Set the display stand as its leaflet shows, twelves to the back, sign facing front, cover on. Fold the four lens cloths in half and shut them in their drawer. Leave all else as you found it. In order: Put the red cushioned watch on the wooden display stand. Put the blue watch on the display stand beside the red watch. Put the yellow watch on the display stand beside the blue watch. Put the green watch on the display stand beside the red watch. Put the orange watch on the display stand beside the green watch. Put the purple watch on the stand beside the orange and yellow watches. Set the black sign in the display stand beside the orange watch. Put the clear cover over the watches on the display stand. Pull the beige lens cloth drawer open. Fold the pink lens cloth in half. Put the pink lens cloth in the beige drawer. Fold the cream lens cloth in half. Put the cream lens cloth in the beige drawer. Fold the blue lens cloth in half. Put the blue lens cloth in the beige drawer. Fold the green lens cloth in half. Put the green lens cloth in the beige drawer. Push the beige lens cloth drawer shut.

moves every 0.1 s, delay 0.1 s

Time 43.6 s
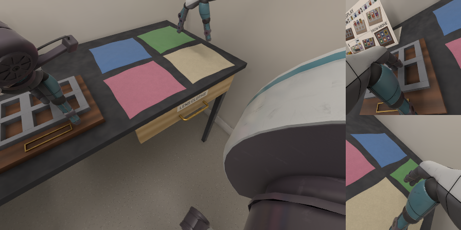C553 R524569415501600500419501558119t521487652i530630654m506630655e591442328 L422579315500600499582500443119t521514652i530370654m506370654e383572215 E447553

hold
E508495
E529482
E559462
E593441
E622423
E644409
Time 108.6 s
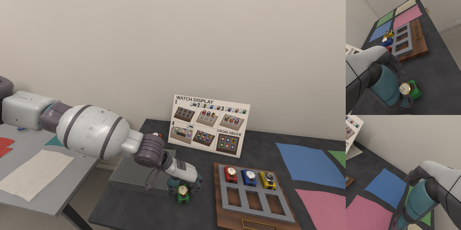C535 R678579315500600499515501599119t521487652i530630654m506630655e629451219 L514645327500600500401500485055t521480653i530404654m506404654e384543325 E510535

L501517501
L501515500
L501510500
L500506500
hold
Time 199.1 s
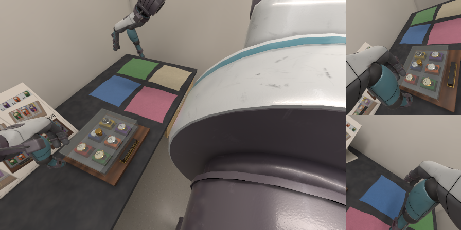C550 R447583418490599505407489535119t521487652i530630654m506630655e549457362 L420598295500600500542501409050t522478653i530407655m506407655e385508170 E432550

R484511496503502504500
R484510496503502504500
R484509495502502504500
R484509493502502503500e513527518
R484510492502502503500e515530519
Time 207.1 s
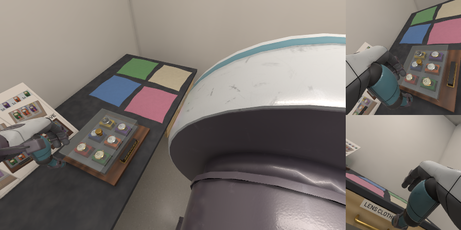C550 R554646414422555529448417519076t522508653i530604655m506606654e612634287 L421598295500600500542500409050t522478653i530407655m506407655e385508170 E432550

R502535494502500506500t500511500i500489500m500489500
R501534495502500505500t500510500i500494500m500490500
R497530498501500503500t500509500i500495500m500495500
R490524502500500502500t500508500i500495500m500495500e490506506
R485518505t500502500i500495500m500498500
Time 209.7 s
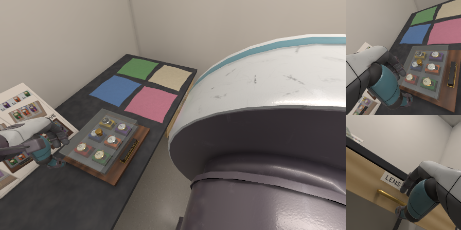C550 R530679421417547530456412517038t521529653i530587655m506587654e586649297 L420598295500600500542501409050t522478653i530407655m506407655e385508170 E432550

R493504503t500501500i500499500
R497502502t500504500i500497500m500499500
Rt500498500i500501500m500499500
Ri500501500
Rt500498500
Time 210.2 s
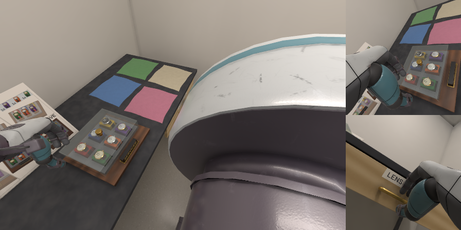C550 R527681422417547530456412517032t522532653i530584654m506585654e584650298 L420598295500600500542500409050t522478653i530407655m506407655e385508170 E432550

hold
Rt500501500i500498500m500499500
Rt500504500i500495500m500496500
Ri500495500m500496500
Rt500504500i500495500m500496500
Rt500503500i500495500m500496500
Rt500503500i500495500m500496500
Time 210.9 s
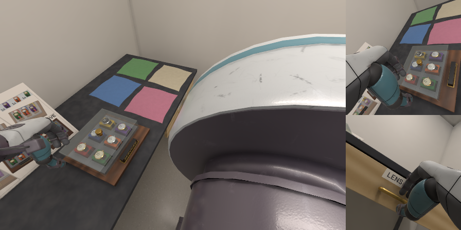C550 R527681422417547531456412517025t522535653i530579655m506581654e584650298 L420598295500600500542500409050t522478653i530407655m506407655e385508170 E432550

Rt500503500i500495500m500496500
Rt500503500i500495500m500496500
Rt500503500i500494500m500496500
Rt500504500i500494500m500495500
Ri500499499m500495500
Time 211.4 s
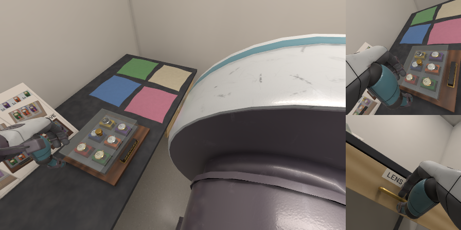C550 R527681422417547531456412517013t522539653i530572655m506574654e584650298 L420598295500600500542500409050t522478653i530407655m506407655e385508170 E432550

Rt499504500i500500499m500495500
Rt499504500m499500500
Rt500503499i500495499m500498499
Rt501513495i500488496m500494497
Rt503523491i499482493m501490495
Rt503526490i499481492m501490495
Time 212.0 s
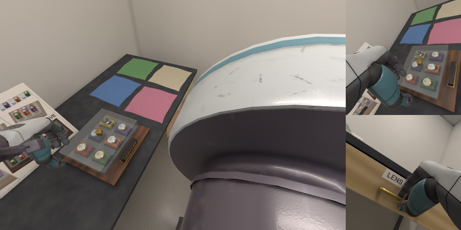C550 R527681422417547531456412517006t522544652i530570654m506571654e584650298 L420598295500600500542500409050t522478653i530407655m506407655e385508170 E432550

Rm501490495
hold
Ri500481492
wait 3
R501500499
R503500498
R506501497
R509501496
R511500495
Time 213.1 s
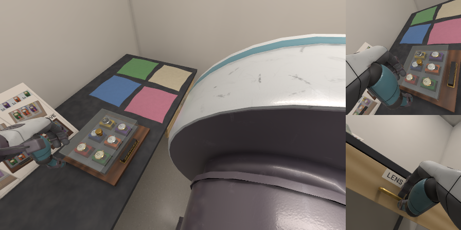C550 R528681421417547531456412517004t522545652i530569654m506570654e584650298 L420598295500600500542500409050t522478653i530407655m506407655e385508170 E432550

R514500494
R518501492
R521501491
R522500490
R522501490
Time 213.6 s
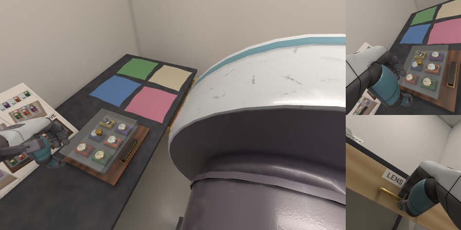C550 R536681418417547531456412517004t522545652i530569654m506570654e587649296 L420598295500600500542500409050t522478653i530407655m506407655e385508170 E432550

R522501490e513495495
R522500491
R522500491
R522501490
R522501490
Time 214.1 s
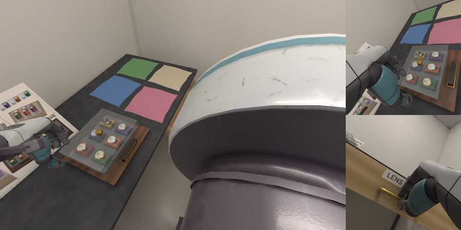C550 R547681414417547531456412517004t522545652i530569654m506570654e593646293 L420597295500600500542501409050t522478653i530407655m506407655e385508170 E432550

R521500491
R522500491
R522501490
R522500490
R521500491
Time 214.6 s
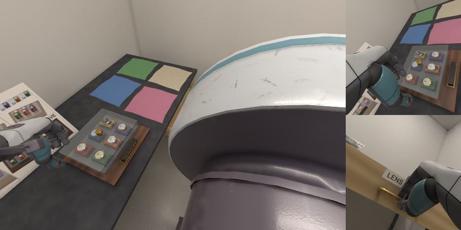C550 R558681410417547531456412517004t521545652i530569654m506570654e597644290 L420598295500600500542500409050t522478653i530407655m506407655e385508170 E432550

R521501491e511493497
R522501490
R522500490
R520500491
R517501492t505525490
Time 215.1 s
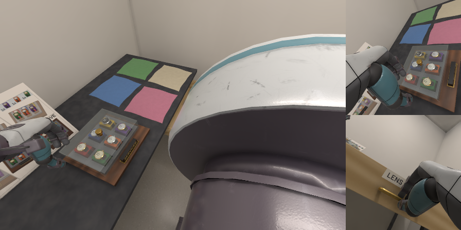C550 R569681406417547531456412517004t521545652i530569654m506570654e601642289 L420598295500600500542500409050t522478653i530407655m506407655e385508170 E432550

R511501494
R506500497
hold
hold
hold
R501501498
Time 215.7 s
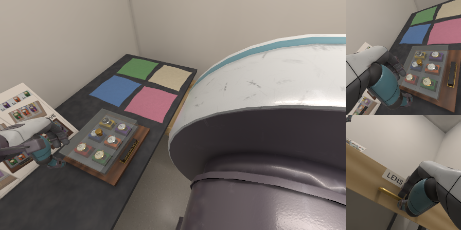C550 R573681404417547531456412517004t522545652i530569654m506570654e603641288 L420598295500600500542500409050t522478653i530407655m506407655e385508170 E432550

R503501498
R506500496
R509500495
R512501494
R513500494
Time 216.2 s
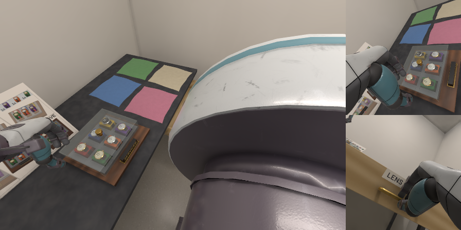C550 R576681403417547531456412517004t522545652i530569654m506570654e604640288 L420598295500600500542500409050t522478653i530407655m506407655e385508170 E432550

R513500493
R512500494
R512500494
R512500494
R513500493
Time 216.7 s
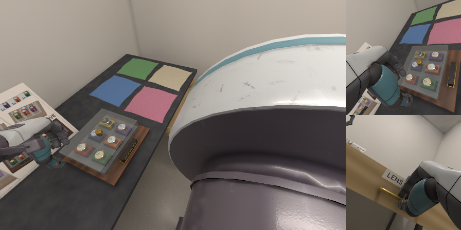C550 R583681401417547531456412517004t522545652i530569654m506570654e606639288 L420598295500600500542500409050t522478653i530407655m506407655e385508170 E432550

R513500493e508495500
R513501493e508495500
R512501494
R510503495t501515494i499485494m500492497
R510501496t501514494i499486494
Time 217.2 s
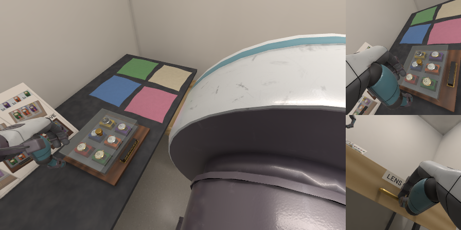C550 R590681398417547531456412517000t523554649i530566653m507563651e609637288 L420597295500600500542501409050t522478653i530407655m506407655e385508171 E432550

R508500498t502515494i500485494
R504500498t500492503i501502501m499505503
R501500499t500495503i500498501m500502503
Rt499497503m500501503
Ri500497500
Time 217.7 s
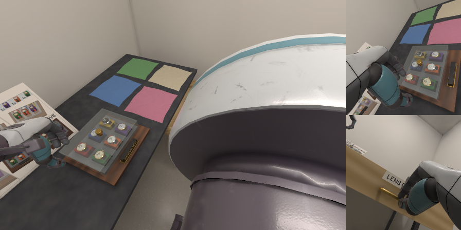C550 R592681397417547530456412517000t521549652i530566655m506565654e610636288 L420597295500600500542501409050t522478653i530407655m506407655e385508170 E432550

Rt500503501
Rt501509497i500492497m500496498 B499500500
Rt502518493i499487495m500494497 B492500500
Rt502520492i499485494m500494497 B480500500
Rt504527488i499481491m501493496 B465500500
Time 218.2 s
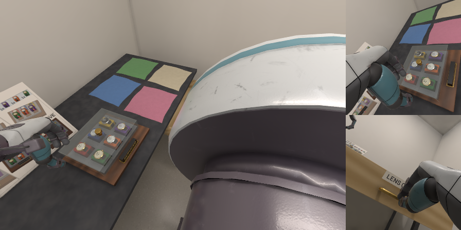C550 R593681396417547530456412517000t521552652i530564655m506562653e610636288 L421598295500600500542500409050t522478653i530407655m506407655e385508170 E432550

Ri499481491 B452500500
B442500500
B438500500
R501500500 B438500501
B442500501
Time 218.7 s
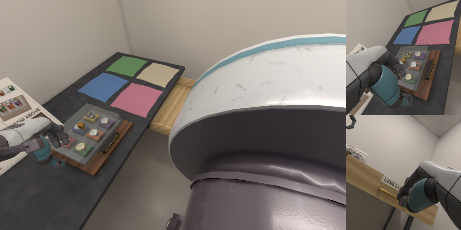C550 R592681397417547530456412517000t521553652i532563654m507561653e606636289 L420597295499600500542501409050t522478653i530407655m506407655e381508172 E432550

B449500500
B461500500
B475500500
B489500500
hold
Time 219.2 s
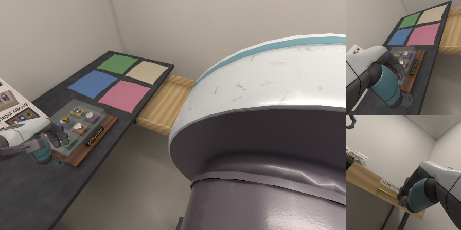C550 R591681397417546531457411517000t521553652i532563654m507561653e607636289 L420597295499600501542501409050t522478653i530407655m506407655e382509171 E432550

hold
hold
hold
hold
hold
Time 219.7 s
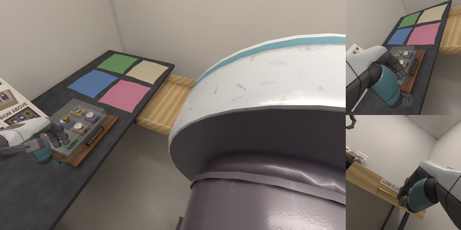C550 R592681397417547530456412517000t521553652i532563654m507561653e610636288 L420597295500600500542500409050t522478653i530407655m506407655e385508170 E432550

hold
hold
hold
hold
R499498500e494503501 L501496500e497513496
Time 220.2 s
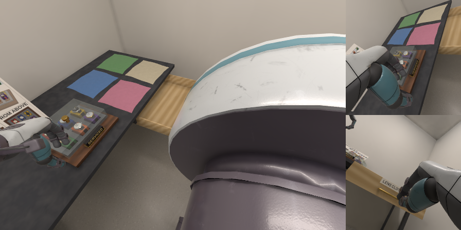C550 R592681397417547530456412517000t521553652i532563654m507561653e610636288 L420598295500600500542500409050t522478653i530407655m506407655e385508170 E432550

R497492501500500501500e484505503 L500486501501500501500e494533490
R494483502501500502500e478502504 L499476500501500502500e496543486
R494476501e479497503 L498470500e502541487
R497473501e484492501 L500469500e508536490
R501475500e489489500 L501475500e512530492
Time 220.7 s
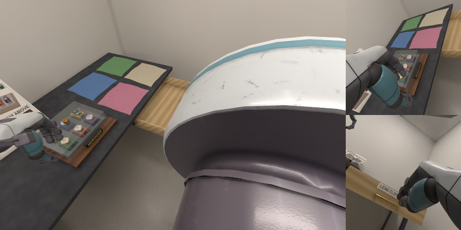C550 R585681399416545531458411516000t521553652i532563654m507561653e597645291 L415595297498600501542502409050t522478653i530407655m506407655e379531168 E432550

R503479499e494488500 L502483500e516529493
R505485498499500499500e498488500 L501493501500500499500e520530494
R506492497499500498500e500493500 L500504501500500498500e516538497
R505498498e501497500 L499508500e508530499
Re501500500
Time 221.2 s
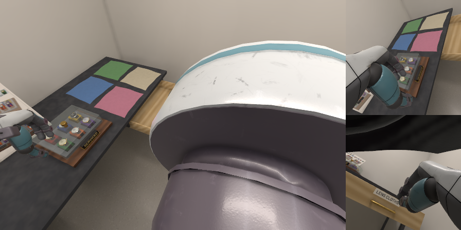C550 R574685403417547531456412517000t521553652i532563654m507561653e581651295 L403600301500600501542501409050t522478653i530407655m506407655e374557169 E432550

L500497500500500501500
hold
E502500
L500500500 E516503
E542510
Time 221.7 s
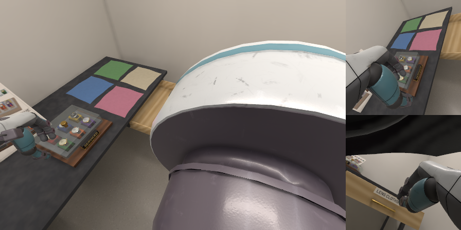C550 R576684403417547531456412517000t521553652i532563654m507561653e582651294 L404601301500600500541500409050t522478653i530407655m506407655e375561169 E432550

E576518
E609526
E634532
E649535
E652536
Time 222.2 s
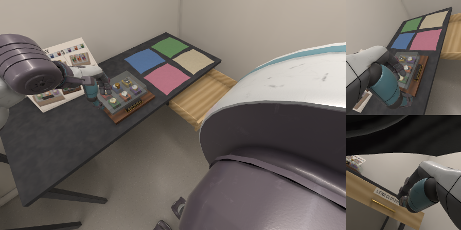C556 R646682353440547565469412535000t521553652i532563654m507561653e602649254 L446599341500600500496500400050t522478653i530407655m506407655e361559237 E459556

E642533
E621528
E589521
E553512
hold
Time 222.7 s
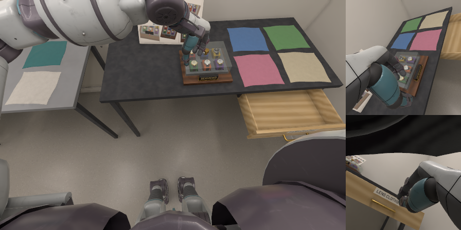C565 R689680244493547588497412547000t521553652i532563654m507561653e594647193 L525597358500600500435500424050t522478653i530407655m506407655e393557328 E497565

hold
hold
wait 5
L499500501
L499499503500499499500e498508499
L498499505500498498500e498514497
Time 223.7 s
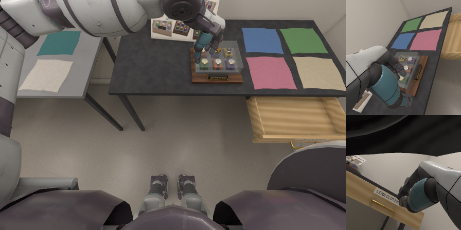C566 R689680235498547588499412547000t521553652i532563654m507561653e591647188 L531596357500600501431500428050t522478653i530407655m506407655e398556334 E500566

L497500506500498498500e497517496
L495499507501498498500e496517494
L494500509501497497500e495520493
L493501510501496497500e494523491
L490501512501495497500e494526490
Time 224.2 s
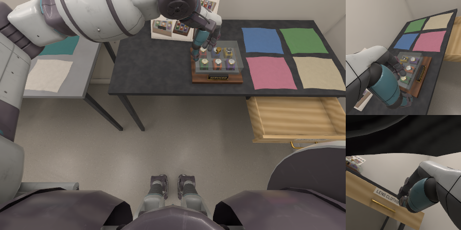C566 R689680234498547588499412547000t521553652i532563654m507561653e591647188 L529596360504600501434504425050t522478653i530407655m506407655e396565331 E500566

L488501514501495497500e493528488
L485504516500494497500e492531486
L482504516500493497500e492531484
L478506517501492497500e491532481
L475509518501492497500e491533479
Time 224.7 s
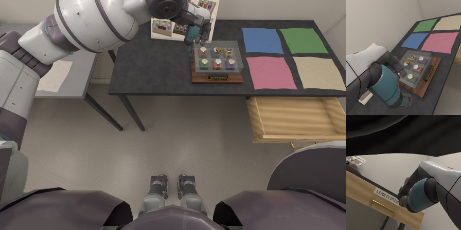C566 R689680234498547588499412547000t521553652i532563654m507561653e591647188 L522597367510600502442508419050t522478653i530407655m506407655e393579325 E500566

L471510518501491498500e490532478
L468512518500490499500e491532476
L465514517500490499500e491531474
L462516517500490500500e491530473
R500500500 L459518515500489501500e491529472
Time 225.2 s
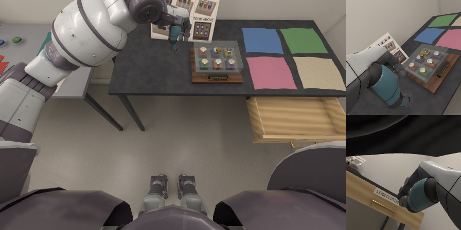C566 R689680234498547588499412547000t521553652i532563654m507561653e591647188 L507602376513599505456510411050t522478653i530407655m506407655e388596312 E500566

L457519513499489501500e491527471
L456520511499489501500e491525470
L455521510499489502500e492523471
L455521507499489503500e492520471
L455520504498489504500e492518472
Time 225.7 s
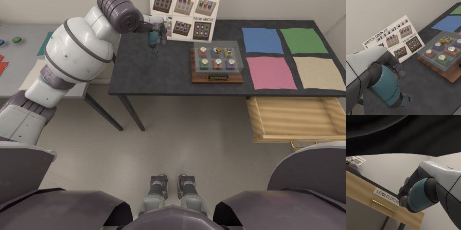C566 R690680234498547588499412547000t521553652i532563654m507561653e591646188 L484612382512599505474508404050t522478653i530407655m506407655e384610297 E500566

L456520502498490504500e493516473
L458520501498491504500e493514474
L461518499499492504500e493512476
L464516498499492504500e494510478
L468515497498493503500e495509481
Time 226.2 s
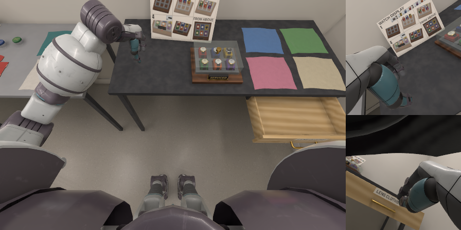C566 R690680235498547588499412547000t521553652i532563654m507561653e591647188 L461623382506600503491504400050t522478653i530407655m506407655e380618282 E500566

L472512497498494503500e496507484
L476511497499495503500e497505486
L481508498499496502500e497504489
L486505498499497502500e498502492
L491504498e499502495
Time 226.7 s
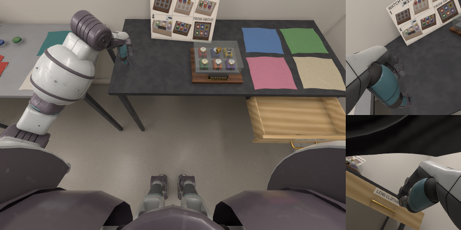C566 R690680235498547588499412547000t521553652i532563654m507561653e591647188 L447629380501600501501501400050t522478653i530407655m506407655e378621273 E500566

L496501499
hold
hold
hold
hold
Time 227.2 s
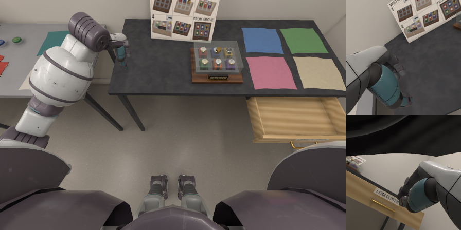C566 R690680234498547588499412547000t521553652i532563654m507561653e591647188 L444630379500600500502500400050t522478653i530407655m506407655e377622272 E500566

R497497503499499501500t503519492i497486494m500496498
R493493508498498502500t503522491i497484493m500495497
R486485518497496503500t503515494i498489495m500498499
R479477528495495504500t502505498i501496498m499502500
R475472534494494504500t501494501i501505500m499509501
R473471535494494505500t501496501i500502500m499505501
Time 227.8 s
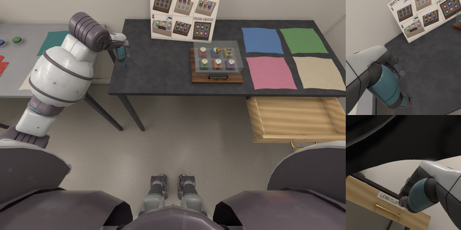C566 R684674241492551586501414551000t520553652i529565655m506562653e585648188 L444630380500600500502500400050t522478653i530407655m506407655e377622272 E500566

R473471535495493506500t501493501i500505500m500506501
R473471535495493506500t501497501i500502500 L500500500
R474471535495493505500t500494500i500505500m500505500
R473473535495494505500t500498500i500502500m500502500
R470477536494494504500t500496500i500505500m500504500
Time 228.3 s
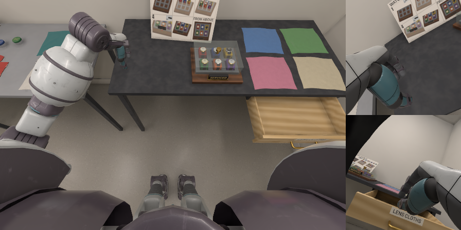C566 R668660259477560577501421562005t521545653i530570654m506571654e575649186 L444630380500600500502500400050t522478653i530407655m506407655e377622272 E500566

R467481537494494504500t500498500i500502500m500502500
R466483537494494503500t500495500i500504500m500504500
R466484537494495503500t500498500i500501500m500501500
R466484537493495503500t500496500i500504500m500504500
R465484538493495503500t500499500i500502500m500502500
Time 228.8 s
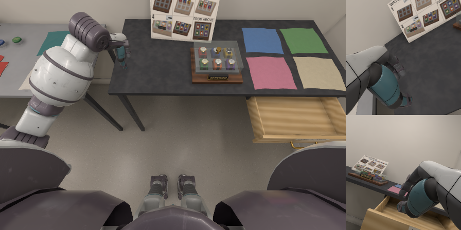C566 R650650277466567566499430571015t521540653i530575654m506575654e570650186 L444630380500600500502500400050t522478653i530407655m506407655e377622272 E500566

R465485538493495503500t500497500i500503500m500503500
R465485537494495503500
R465485537494495503500t500497500i500503500m500503500e504503510
R465486537493495502500i500502500m500502500e504504512
R463487536492495501500t500497500i500503500m500503500e505504512
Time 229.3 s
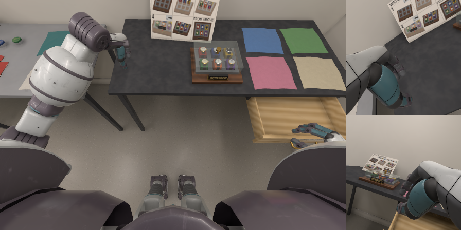C566 R631642295458574553495440580022t521537653i530579654m506579654e570651188 L444630380500600500502500400050t522478653i530407655m506407655e377622272 E500566

R462489535492496501500e513498500
R461491534492496500500t500497500i500502500m500502500e529489481
R463492531492496500500e543482472
R476495519i500501500e532486481
R491498507
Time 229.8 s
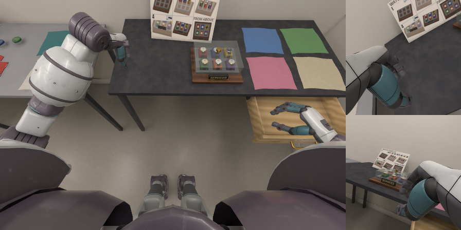C566 R611638312454581537489453588029t521533653i530582654m506583654e582647184 L444630379500600500502500400050t522478653i530407655m506407655e378622272 E500566

hold
hold
R484497514496498500500t501499500i500501500m500502500e525491495
R468494528492496499500t501498500i500502500e540491504
R459491535491496499500m500503500e536498521
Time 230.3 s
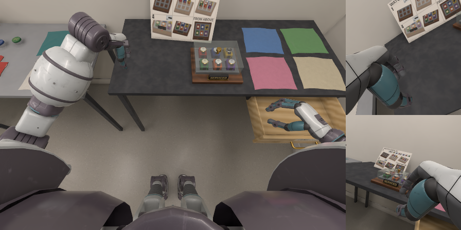C566 R606637315453581534488455589030t521533653i530583654m506583654e588645182 L444630379500600500502500400050t522478653i530407655m506407655e378622272 E500566

R459492535491496500500t500498500i500502500e524507534
R457491535492496499500t500498500i500502500m500502500
R457491533491497498500t500498500i500502500
R456492532491498496500t500497500i500503500m500503500
R455492531490499494500t500498500i500502500m500502500e515507555
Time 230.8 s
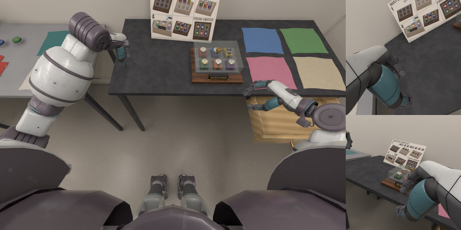C566 R584633331453587517480471594036t521530653i530586654m505587654e603646199 L444630380500600500502500400050t522478653i530407655m506407655e378622272 E500566

R454493530490499493500t500496500i500503500m500504500e511507561
R453492530490499492500t500498500m500501500e508505566
R453494530490499492500t500496500i500504500m500504500e504503570
R454492530491500492500t500498500i500502500m500501500e499499573
R454494529490500492500t500496500i500504500m500504500e492498574
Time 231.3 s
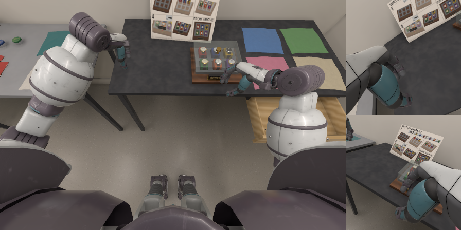C566 R560630345465594499476492597044t521526653i530591654m505591654e607649232 L444630380500600500502500400050t522478653i530407655m506407655e377622272 E500566

R453493529490499492500t500498500i500501500m500501500e485495575
R452494529492500492500t500496500i500504500m500504500e478493570
R453495528494501492500e474493561
R453498526498503493500i500502500
R453500525502505493500
